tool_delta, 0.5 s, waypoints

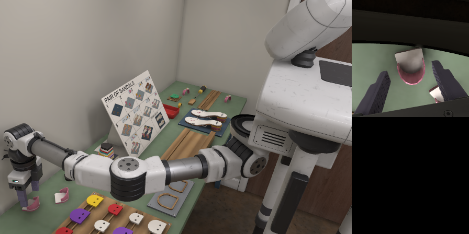R -400 711 698, 0 100 -1, 6 1 100, 62. Base. Camera 761, 5 47 88, 99 -11 0

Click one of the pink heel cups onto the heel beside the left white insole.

R502502536500500500500 B500500500
